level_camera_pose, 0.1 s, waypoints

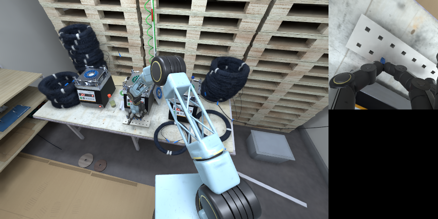R -211 919 698, 0 100 0, -94 0 -33, 0, tips 0 -12 175, 30 105 172, 0 10 178, -30 98 175. Base. Head -2 50. Camera 989, 0 76 65, 100 0 0
R447730424500600500406500467000t500500500i500500500m500500500r500500500 B500500500 E500500

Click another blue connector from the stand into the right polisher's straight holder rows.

R447721424501600500406500467000t500511495i500498501m500483492r500496502 E501499
